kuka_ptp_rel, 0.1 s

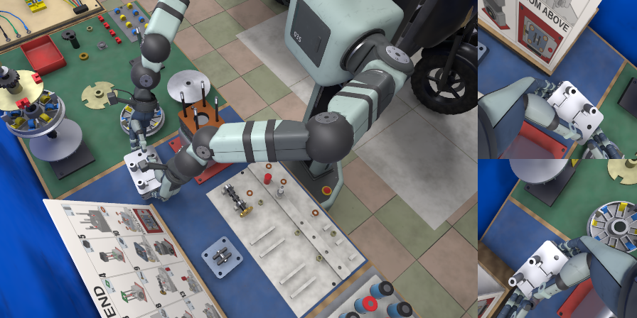R joints 108 7 54 69 37 -15 77, 643 21 92, 29 81 -50, 22 -57 -79, 81, tips 13 -10 103, 18 88 104, 3 92 105, -10 91 102. L joints 108 28 57 77 40 -14 61, 640 110 91, 28 -82 -50, -23 -56 79, 81, tips 12 10 103, 18 -89 104, 3 -92 105, -10 -90 102. Torso joints 718. Base. Camera 651 533 880, -26 -41 -88, -88 47 4

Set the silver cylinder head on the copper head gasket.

R: PTP_REL {A1 1.51, A2 0.98, A3 0.60, A4 1.35, A5 0.35, A6 -0.70, A7 -0.01}
R: GRIP(72.7)
L: PTP_REL {A1 1.54, A2 0.59, A3 0.75, A4 1.58, A5 1.55, A6 0.20, A7 1.15}
L: GRIP(73.1)
